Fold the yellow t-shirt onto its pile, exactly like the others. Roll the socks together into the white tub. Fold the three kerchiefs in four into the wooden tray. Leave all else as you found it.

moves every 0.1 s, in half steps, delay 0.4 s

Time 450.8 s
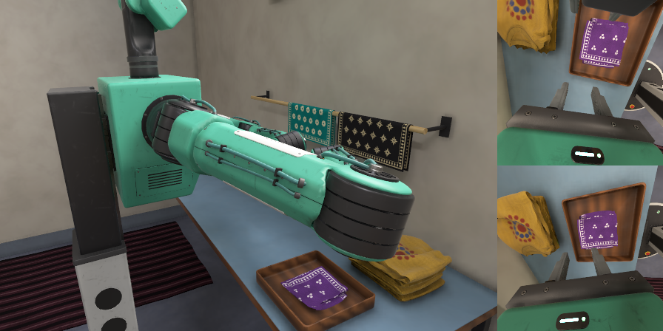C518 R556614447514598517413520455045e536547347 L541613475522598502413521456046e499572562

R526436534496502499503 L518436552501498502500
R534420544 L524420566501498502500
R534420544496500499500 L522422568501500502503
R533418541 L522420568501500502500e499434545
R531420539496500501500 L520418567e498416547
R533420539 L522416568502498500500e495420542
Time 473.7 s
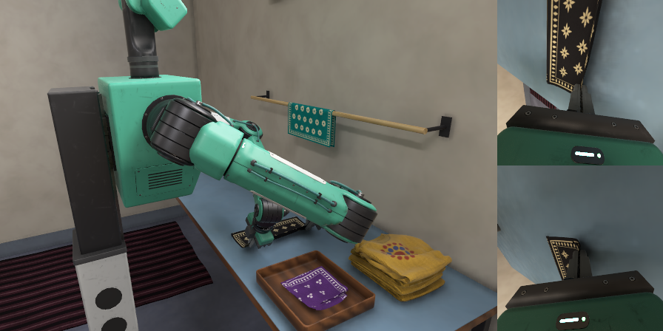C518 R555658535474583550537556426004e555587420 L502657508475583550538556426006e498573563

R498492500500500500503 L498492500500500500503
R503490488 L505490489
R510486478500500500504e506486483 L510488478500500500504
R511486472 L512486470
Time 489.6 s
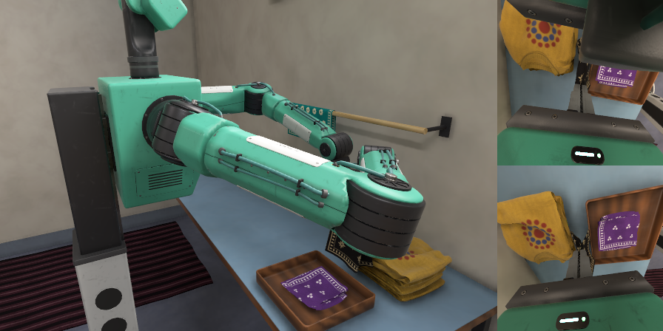C518 R580618452502599515411508455002e545554359 L569616472512599493411508455002e509536550

R490518498 L490518498
R494506499 L494506500502500499500
R498498501
hold
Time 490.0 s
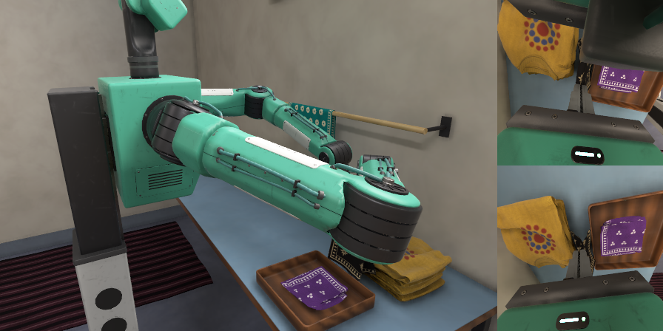C518 R580623451506599516412512455002e543555357 L570622470517598494412512455002e509539547

hold
hold
L498496501
R495496503 L497496503
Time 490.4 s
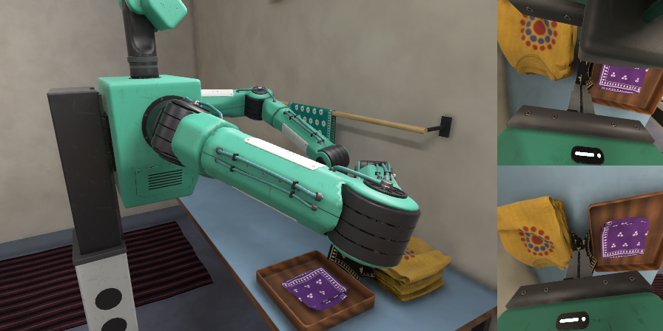C518 R580625450507598517412514455002e542556356 L569624470518598496412514455002e509540547

hold
hold
hold
hold
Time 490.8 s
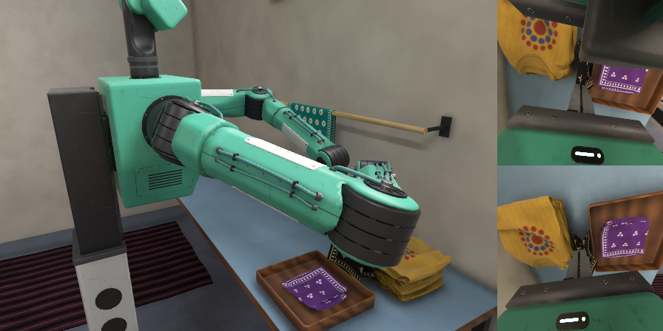C518 R580625450507598517412514455002e542556356 L569623470518598496412514455002e509540547

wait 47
R480500491501500494500 L479500493501500494500
R463504482505500489500 L461502482505500489500e502480492
R453506475507500487500 L450504477507500487500
R450508477507500487500 L450508477507500487500e503500488
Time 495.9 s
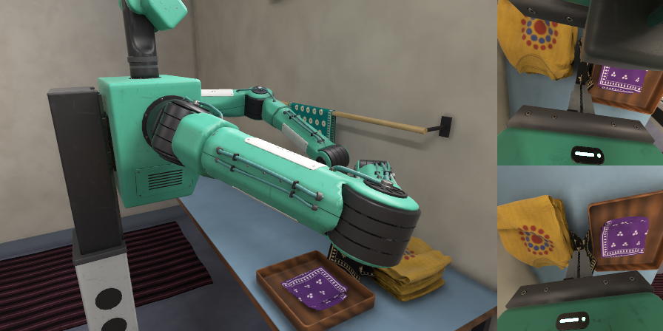C518 R579625451507598517412514455002e542556356 L569623471518598496412514455002e509540547

R454512478507500487500 L452512477505500489500
R457514481505500487500 L454516480507500489500
R455518480505500487500 L454518480507500487500
R454522480508502485500 L452522477508502485500e496574499
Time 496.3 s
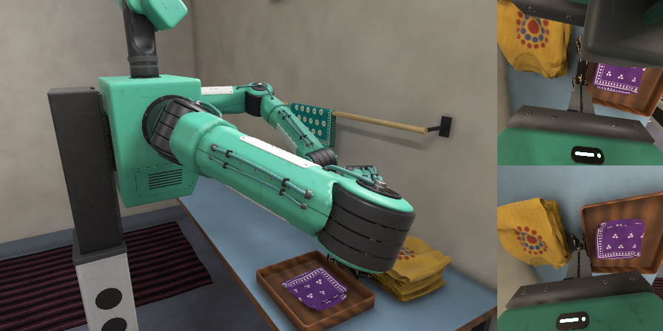C518 R572626447514597521413522455002e538554350 L562624467525597499413522456002e509536546

R454524478508502485500 L452524477508502485500e492604506
R454528480508500485500 L453530482508500485500e490594498
R455532480508500485500 L455534480508500485500e489582485
R460530479507500487500 L460532479508500485500e486582484
